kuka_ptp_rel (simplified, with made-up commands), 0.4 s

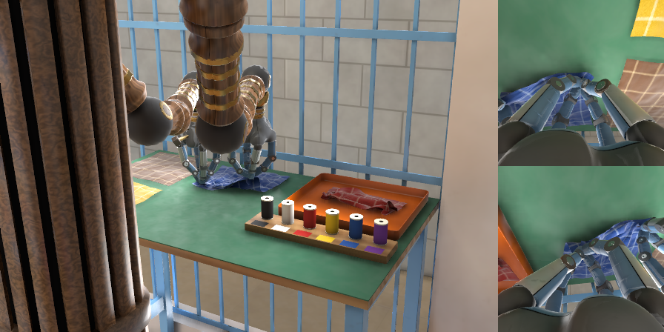R joints -37 30 17 70 -4 -94 -25, 698 82 42, 5 11 -99, 69 71 11, 0, tips 0 0 179, 14 1 172, 2 13 175, -13 2 171. L joints -47 32 72 85 -30 -94 -69, 669 243 13, 1 0 -100, -72 70 -1, 0, tips 0 6 179, 11 -1 180, 0 -10 179, -13 -4 179. Torso joints 515. Base. Camera -643 -750 618, 80 50 -33, 52 -85 -2

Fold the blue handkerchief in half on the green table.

R: PTP_REL {A1 0.29, A2 1.06, A3 -0.54, A4 -1.30, A5 -1.17, A6 -0.21, A7 0.20}
L: PTP_REL {A1 1.00, A2 1.25, A3 -1.40, A4 0.68, A5 -0.42, A6 -0.29, A7 -0.24}
